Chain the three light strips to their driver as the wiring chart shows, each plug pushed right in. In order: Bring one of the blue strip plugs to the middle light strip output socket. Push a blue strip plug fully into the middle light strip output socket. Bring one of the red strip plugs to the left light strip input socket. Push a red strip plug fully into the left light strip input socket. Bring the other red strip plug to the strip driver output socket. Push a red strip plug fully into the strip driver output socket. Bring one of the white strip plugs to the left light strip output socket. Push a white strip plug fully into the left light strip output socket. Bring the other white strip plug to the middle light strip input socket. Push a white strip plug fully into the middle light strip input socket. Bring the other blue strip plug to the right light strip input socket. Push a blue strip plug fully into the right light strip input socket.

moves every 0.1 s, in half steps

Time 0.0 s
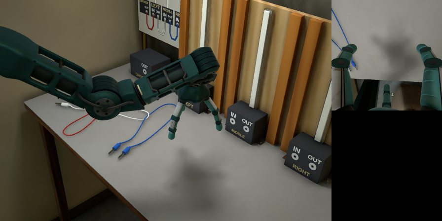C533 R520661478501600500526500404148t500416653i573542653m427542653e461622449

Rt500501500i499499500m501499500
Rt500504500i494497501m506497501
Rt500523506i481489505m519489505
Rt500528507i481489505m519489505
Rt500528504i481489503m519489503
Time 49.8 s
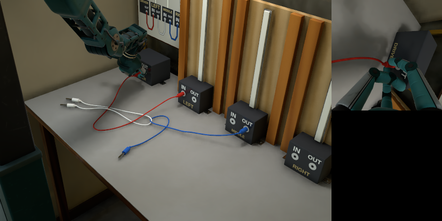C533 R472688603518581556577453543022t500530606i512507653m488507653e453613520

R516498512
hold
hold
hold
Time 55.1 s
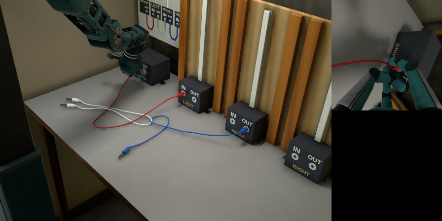C533 R472690604516582555578455545025t500529605i514508654m485508652e455610524

Rm492504500
Ri504502499
R500500500
Rt500500501
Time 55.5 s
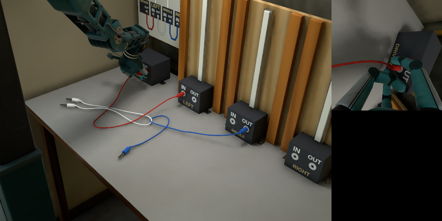C533 R472690604516582555578456545033t500529604i519511653m480512652e455610524

hold
Rt500501502
hold
hold
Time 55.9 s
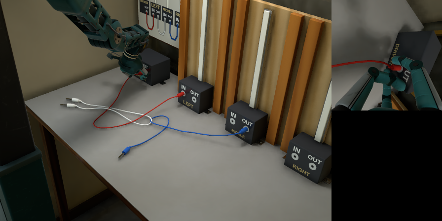C533 R472690604516582555578455545034t500530607i520511653m480512652e455610524

R494486493
R482472486499496498500
R462462475492480494500
R445462467482460488500
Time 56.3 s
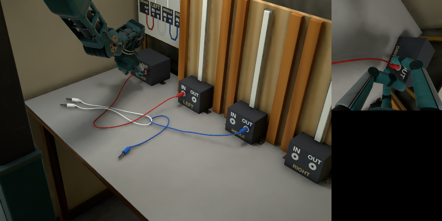C533 R467684600513584553571455554034t500530607i520511653m480512652e451614519

R441474466475448484500
R442488468474442482500
R447494473478438481500
R449496472482436480500
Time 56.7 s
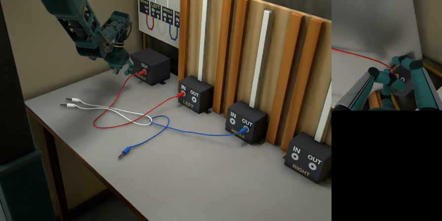C533 R455682593504591542535459584034t500530607i520511653m480512652e445615519

R451498474488438478500
R453498473492438477500
R453498473498438478500
R456500475502436479500
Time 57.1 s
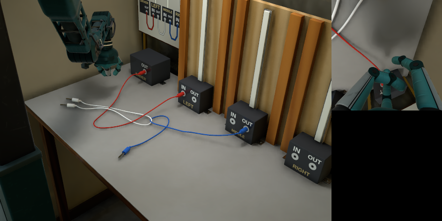C533 R445681588500592540487461591034t500530607i520511653m480512652e438618516

R456502475499436482500
R456502475494434485500
R456502475490434492500
R454504477487434499500
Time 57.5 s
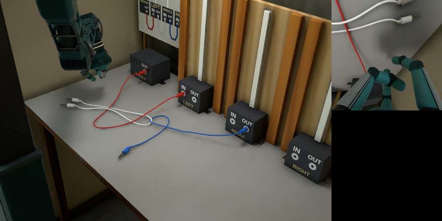C533 R435682582490594533443467575034t500530607i520511653m480512652e433622510

R454506477489434507500
R453508473493434512500
R453512471496438516500
R451514472496442518500
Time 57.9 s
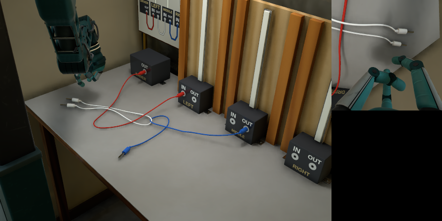C533 R425684576469593519417464543034t500530607i520511653m480512652e432623507

R454518475500454515500
R459518478501464512500
R469514484502480506500
R480510489
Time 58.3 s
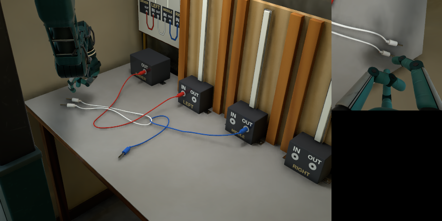C533 R416687572460591511412458524034t500530607i520511653m480512652e431625504

R490506494
hold
hold
hold
R502518499
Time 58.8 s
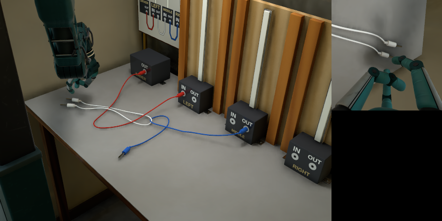C533 R416687571460591511413458524034t500530607i520511653m480512652e430625503

R504538499501500502500
R502544499
R500540500
R500534500
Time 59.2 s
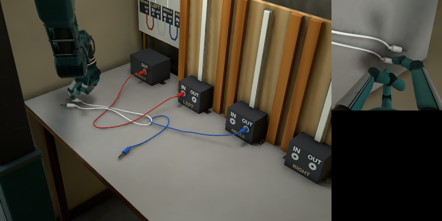C533 R416696571459590511413457524034t500530607i520511653m480512652e431625504

R500526500
R500514500
R500508500
R502504499
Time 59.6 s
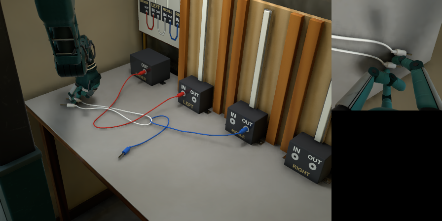C533 R416700571459590512413457524034t500530607i520511653m480512652e431624505

hold
hold
hold
Ri491495500m508495501
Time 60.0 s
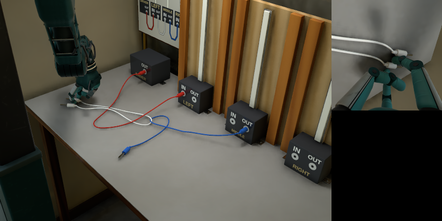C533 R416700571459590512413457524034t500530607i520511653m480512652e431624505

hold
Rm508495499
Ri492495498m508495498
Ri490494496m510494496
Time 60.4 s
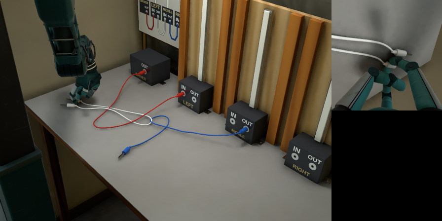C533 R416699571459590512413457524024t500530607i514508654m486508654e431624505

Ri487493495m513493495
Ri485491493m514492493
Ri484491491m516491491
hold
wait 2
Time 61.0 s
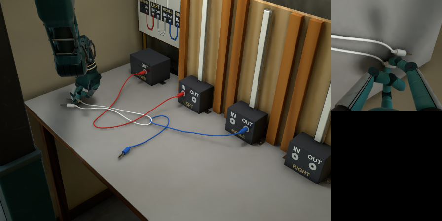C533 R416699571459590512413457524022t500530607i512507654m488507654e431624505

R500496500
R500486500
R500468500
R500454500
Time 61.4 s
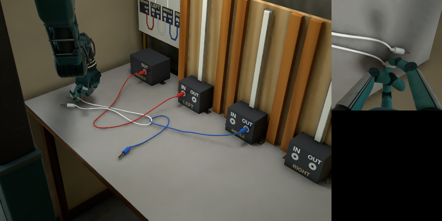C533 R416696571459590512413457524022t500530607i512507654m488507654e431625504

R500450500
R500456500
R500474500
R500490500
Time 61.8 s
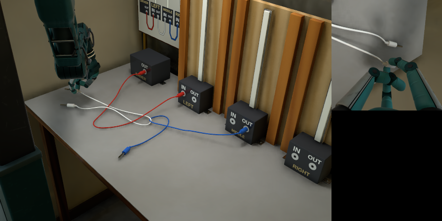C533 R416688571459590512413457524022t500530607i512507654m488507654e431625503

hold
hold
R513494494498502501500
R530486488498508499500
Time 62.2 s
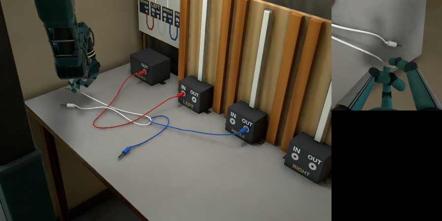C533 R417687571459590511413457525022t500530607i512507654m488507654e431625503

R556478479497520490500
R575476469497534482500
R582480467502544479500
R578488466510546477500
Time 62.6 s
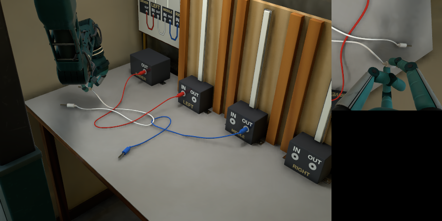C533 R432682566472594519417466544022t500530607i512507654m488507654e434627497

R574492467515548477500
R570496469518548481500
R567500471517550485500
R567502473516552489500
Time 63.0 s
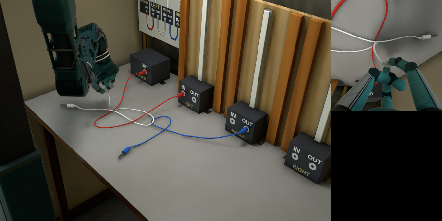C533 R447681559495593536433470568022t500530607i512507654m488507654e435630485

R567502473515554496500
R567502473515554500500
R567500473514554505500
R567500473513552509500
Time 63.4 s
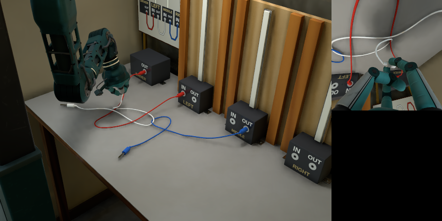C533 R462681554512589545463462585022t500530607i512507654m488507654e436631479

R567500473511552511500
R567500473511552511500
R568500475513552511500
R568502475513552511500
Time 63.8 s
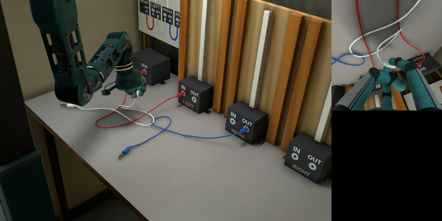C533 R477681549522586547501452588022t500530607i512507654m488507654e437631478

R569502473511554511500
R571502472509554510500
R577504471507554511500
R581508472505554511500
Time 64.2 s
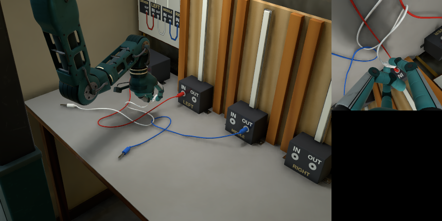C533 R493682543532585542538448576022t500530607i512507654m488507654e441631480

R584516475502550514500
R586522481498542517500
R574522499494528516500
R558516515491514513500
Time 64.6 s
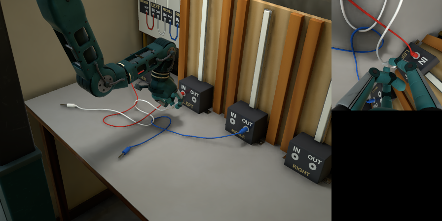C533 R510686539534589531565454561022t500530607i512507654m488507654e453628488

R536508519494506508500
R520502513
R506500507
hold
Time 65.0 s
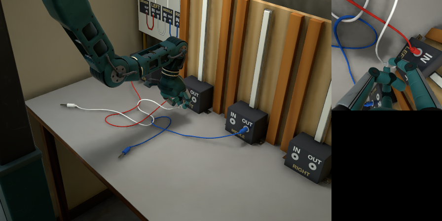C533 R516688542531591528568458560022t500530607i512507654m488507654e460624493

hold
hold
hold
hold
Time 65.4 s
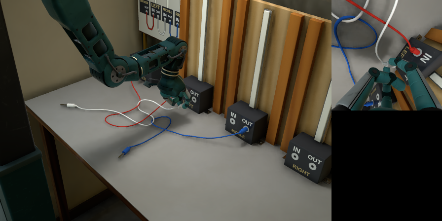C533 R516688542531591528568458560022t500530607i512507654m488507654e460624493

hold
hold
hold
hold
hold
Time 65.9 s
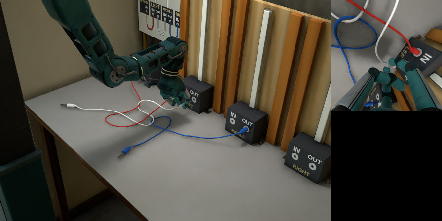C533 R515687542531591528568458560022t500530607i512507654m488507654e460624493

R505500505
R511500509
R514500513
R513500511
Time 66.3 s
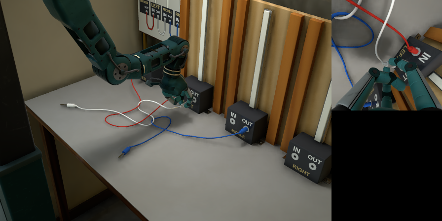C533 R518688544531591528568458560022t500530607i512507654m488507654e462623495

R511500509
R510498508
R510498508
R510500508
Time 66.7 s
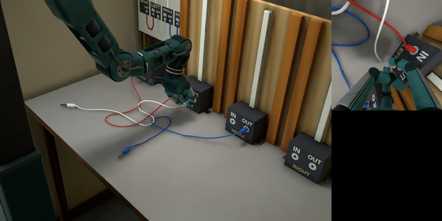C533 R520688546531591528568458560022t500530607i512507654m488507654e464622497

R511500509
R511500509
R513498511
R513498511
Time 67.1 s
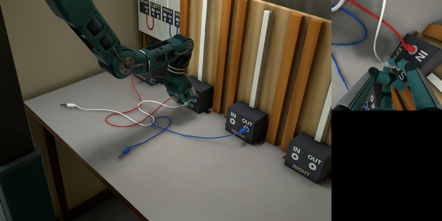C533 R521687547531591527568459560022t500530607i512507654m488507654e466620499

hold
R508502506
hold
hold
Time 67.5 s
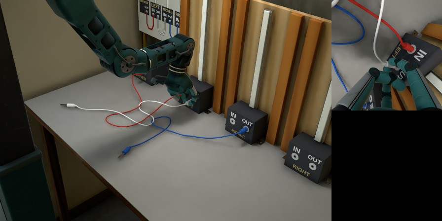C533 R522688548531591528568459560022t500530607i512507654m488507654e467620499

Ri506504500m494504500
Ri508505500m492505500
Ri508504499m492504499
Ri506503500m494503500
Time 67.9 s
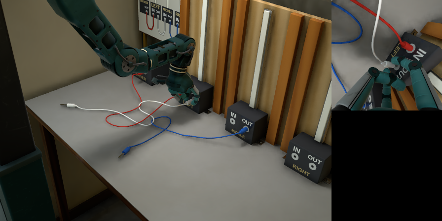C533 R523688548531591528568458560033t500530607i519511653m481511653e467619499

Ri501501500m499501500
Ri499499500m501499500
hold
hold
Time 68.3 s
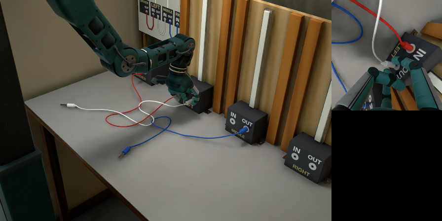C533 R522687548531591528568458560032t500530607i519511653m481511653e467619499

hold
hold
hold
R490502492500502500500
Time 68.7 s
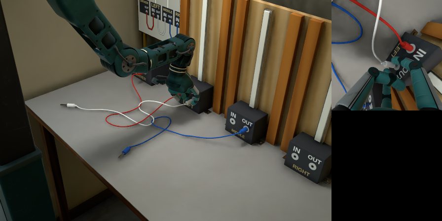C533 R522688548531591528568458560032t500530607i519511653m481511653e467619499

R484504486
R481504484500502500500
R486504487
R492504492
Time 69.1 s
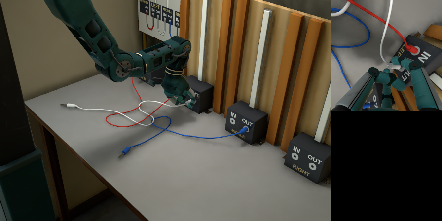C533 R519689545532591527569458559032t500530607i519511653m481511653e464622496

hold
hold
Ri492495500m508495500
hold
Ri493496499m507496499
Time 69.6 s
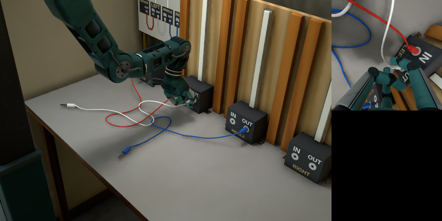C533 R519689545532591527569458559024t500530607i514508653m486508653e463622496

hold
hold
hold
hold
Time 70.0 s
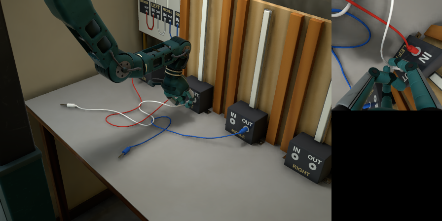C533 R519689545532591527569458559021t500530607i512507653m489506652e463622496

hold
Rt500499498
hold
Rt500499498
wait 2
R503500503t500501501
R508500508t500501502
R514498513
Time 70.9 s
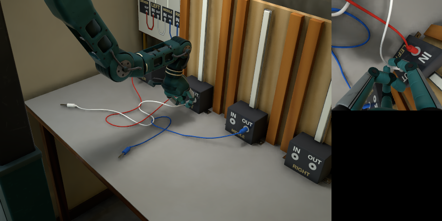C533 R519689545532591527569458559020t500529605i511506653m489506652e464622497

R518498514i498499500
R524498518
R529498523t500499499
R535496528t500499498i500500501m500500501
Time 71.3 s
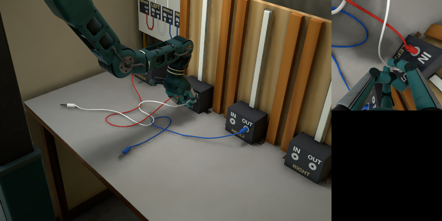C533 R520689546530592526569460560018t500529606i510506652m490506652e467619499

R539496531m500500502
R529500523i501501501
Ri501501500m499500500
R518498514t500500501
